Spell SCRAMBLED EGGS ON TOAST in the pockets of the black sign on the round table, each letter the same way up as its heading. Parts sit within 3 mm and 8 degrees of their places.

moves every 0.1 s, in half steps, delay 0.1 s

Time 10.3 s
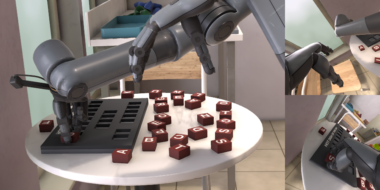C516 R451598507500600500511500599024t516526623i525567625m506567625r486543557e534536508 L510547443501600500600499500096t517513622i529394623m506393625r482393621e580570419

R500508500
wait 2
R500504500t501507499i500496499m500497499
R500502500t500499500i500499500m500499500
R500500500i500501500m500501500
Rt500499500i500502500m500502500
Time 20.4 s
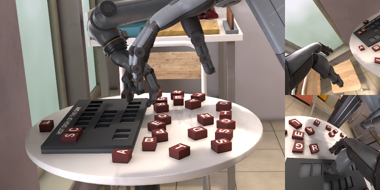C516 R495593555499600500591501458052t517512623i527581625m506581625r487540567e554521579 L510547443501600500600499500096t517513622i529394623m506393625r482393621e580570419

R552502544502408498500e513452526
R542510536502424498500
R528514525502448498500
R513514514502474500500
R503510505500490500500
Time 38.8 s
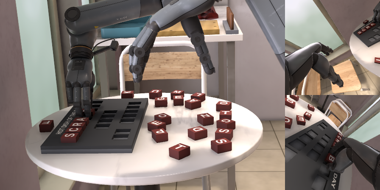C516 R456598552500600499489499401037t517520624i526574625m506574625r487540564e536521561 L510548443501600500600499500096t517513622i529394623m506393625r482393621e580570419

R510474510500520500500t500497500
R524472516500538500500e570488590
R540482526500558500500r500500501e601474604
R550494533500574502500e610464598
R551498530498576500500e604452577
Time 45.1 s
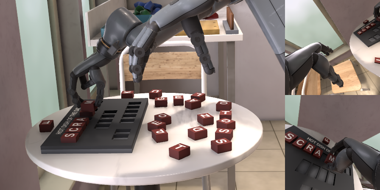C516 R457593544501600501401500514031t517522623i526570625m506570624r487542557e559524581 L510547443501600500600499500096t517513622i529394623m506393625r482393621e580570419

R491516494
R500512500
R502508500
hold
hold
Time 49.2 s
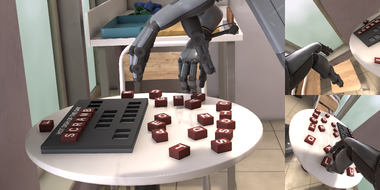C516 R534595584500600500441500419042t517517623i526576625m506576625r487540566e594476592 L510547443501600500600499500096t517513622i529394623m506393625r482393621e580570419

hold
R500502500
hold
hold
R500512498502500500500
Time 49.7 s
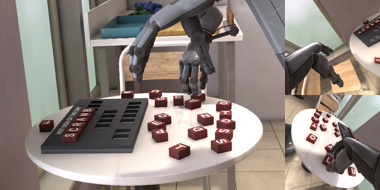C516 R534596584501600499442500419042t517517623i526576625m506576625r487540566e594477593 L510547443501600500600499500096t517513622i529394623m506393625r482393621e580570419

R501524496502500502500
R502522498
R500512500
hold
hold
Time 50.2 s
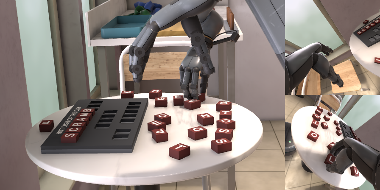C516 R534600584500600500442500419042t517517623i526576625m506576625r487540566e593479593 L510547443501600500600499500096t517513622i529394623m506393625r482393621e580570419

hold
R500500500t500504501i499495500m500495500
R500502500
Rt500505500i499494500m500495500
Rt500505500i499494500m500495500
R500488500t500501500i500499500m500495500
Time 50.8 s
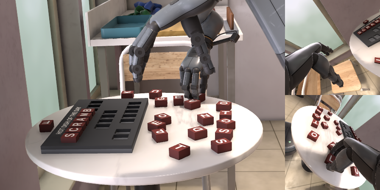C516 R534601584500600500442500419034t517520624i526571625m506571625r487540566e592479593 L510547443501600500600499500096t517513622i529394623m506393625r482393621e580570419

R498476498t500504499i500498499m500499499
R487466495500506500500t501510498i500496499m500498499r500500498
R469462490500512500500t501515497i500494499m500496498r500500497
R437474482500524500500i499493498m500494498r500500497
R413490475500534500500t501514497i499492498m500493498r500500497
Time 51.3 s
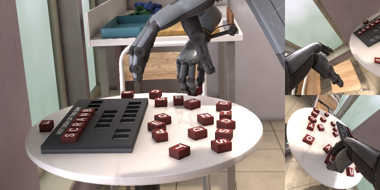C516 R531594583500600501438500422031t517522624i526570625m506570625r487540564e594475592 L510547443501600500600499500096t517513622i529394623m506393625r482393621e580570419

R411498473500536500500r500500497
R419498476500532500500r500500497
R426498478500530502500r500500497e474522503
R430498480500528502500e474522503
R428498478500528502500r500501498
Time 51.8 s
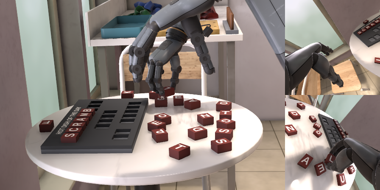C516 R508593577501600501416501445031t516522623i526569625m506570624r487540559e588483594 L510547443501600500600499500096t517513622i529394623m506393625r482393621e580570419

R438500478500524502500
R445500481500522502500
R432500479500528502500r500501499e478552504
R405500473500538502500e470582502 Le502500500
R386502472500548502500
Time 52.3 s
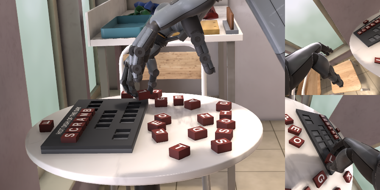C516 R491592571501600501407501464031t516522623i526569625m506570625r487541558e583490595 L510547443500600500600500500096t517513622i529394623m506393625r482393621e581570420

R377500470500550502500
R388498470500546502500
R411502475500536502500
R437506482500526502500
R467508490500516500500
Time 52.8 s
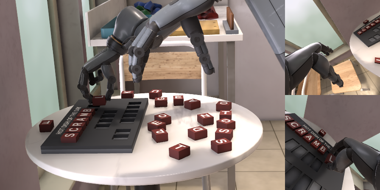C516 R460593562500600500400500505031t516522623i526569625m506570625r487542557e564516587 L510547443501600500600499501096t517513622i529394623m506393625r482393621e580570419

R487508498
R498506500
R500504500502500502500
hold
hold
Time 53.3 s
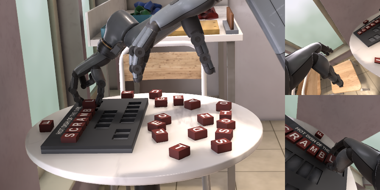C516 R457595561500600501401500510031t516522623i526569625m506570625r487542557e563518586 L510547443501600500600499500096t517513622i529394623m506393625r482393621e580570419

hold
R502508502500502500500t501508499i500496499m500496499r500501500
R503514504502502500500t500501500i500499500m500499500r500501500
R500518502t500499500i500501500m500501500r500499500
R500518500t500499500i500502500m500502500r500499500
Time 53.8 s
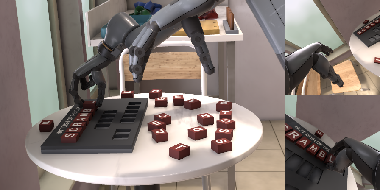C516 R457597562500600502401500511033t516521624i526570625m506570625r486543557e563519585 L510547443501600500600499500096t517513622i529394623m506393625r482393621e580570419

Rt500499500i500502500m500502500
Rt500498500i500503500m500503500
Rt500496500i500504500m500504500
R500504500t500495500
Rt500495500
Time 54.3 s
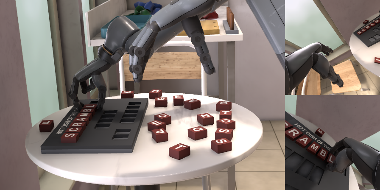C516 R457598562500600502401500511038t516520624i526574625m506574625r487542557e563520585 L510547443501600500600499500096t517513622i529394623m506393625r482393621e580570419

R502498500t500492500i500504500m500504500r500499503
R502488500t501490500i501505500m500505500r500499505
R507476503500506500500t501494500r500499505
R520470506500514500500t501500500r500500506
R546478513500532500500t500502500i500501500e531480520
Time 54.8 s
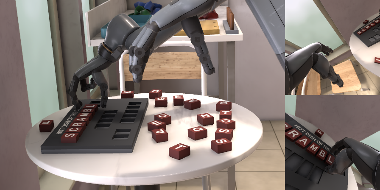C516 R459595562500600502401500514054t517510624i527580625m506580625r487540562e565518587 L510548443501600500600499500096t517513622i529394623m506393625r482393621e580570419

R578488523500552500500t500502500r500500503
R602496530498568500500
R613498534498578500500r500500501
R617500533500582500500
R619500533500582500500e537478513
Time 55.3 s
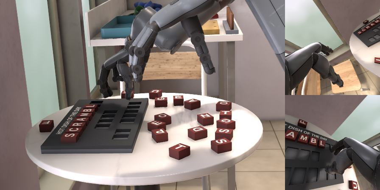C516 R480593568500600501420500560052t517512624i527581625m506581625r487540566e576514592 L510547443501600500600499500096t517513622i529394623m506393625r482393621e580570419

R619500535500582498500e533472512
R620500537500582498500e533474510
R606504531500574498500e526478507
R589512527500562498500
R559516518500542498500
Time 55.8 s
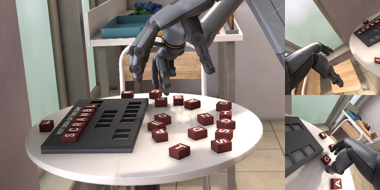C516 R514593578500600500488500599052t517512624i527581625m506581625r487540567e587506595 L510547443501600500600499500096t517513622i529394623m506393625r482393621e581570419

R530518508499522496500
R511514504
R502510502
hold
hold
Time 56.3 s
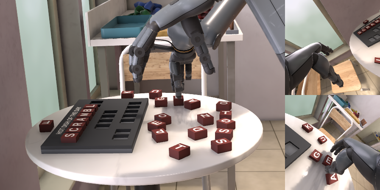C516 R520596580501600500503500600052t517512624i527581625m506581625r487540567e588507595 L510547443501600500600499500096t517513622i529394623m506393625r482393621e581570419

hold
R500516498t500505500i500495500m500495500
R498528498502502500500
R500526500t500505500i500495500m500494500
R500514500t500504500i500495500m500494500
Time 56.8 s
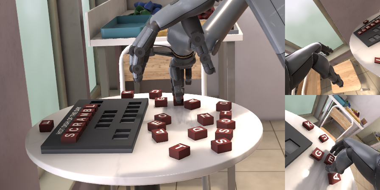C516 R520600580501600501504499600044t517516624i526576625m506576625r487540567e587510595 L510547443501600500600499500096t517513622i529394623m506393625r482393621e581570419

Rt499504500i500495500m500494500
R500500500t499504500i500495500m500494500
Rt500504500i500495500m500494500
R500498502t500499500i500495500m500499500
R500488500500498500500t500501500i500499500m500498499
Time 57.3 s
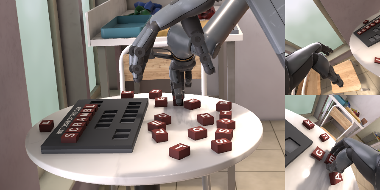C516 R520601580501600501504499600033t517519624i526570625m506569625r487540567e587512595 L510547443501600500600499500096t517513622i529394623m506393625r482393621e581570419

R496476499500496500500t501508499i500498499m500497498r500500499
R479466496500486500500t501514498i500497499m500495498r500500497
R458462492500470500500t501515497i500495499m500494498
R431474490500450500500i500494499m500493498r500500497
R407488486500434500500i499493498m500492498r500500497
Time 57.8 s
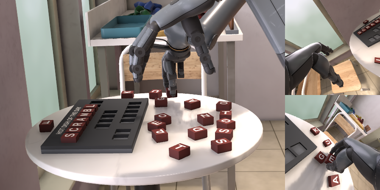C516 R510594578501600501481499598031t517521624i526569625m506568625r487541563e586508595 L510547443501600500600499500096t517513622i529394623m506393625r482393621e581570419

R394498483500426500500r500500497
R386498483500422500500r500500497
R389500484498422500500e468508492
R389500484498420502500t501514497r500501497
R389498484500420502500
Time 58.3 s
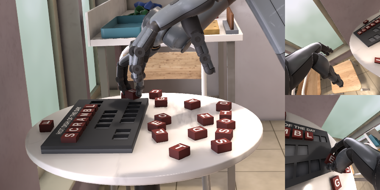C516 R484594575502600501426501567031t517521623i525569624m506568625r487541560e580511593 L510547443501600500600499500096t517513622i529394623m506393625r482393621e580570419

R392498483500424502500
R407502486498436502500r500501499
R431506490498452502500
R458506492500470502500
R483506495500486502500
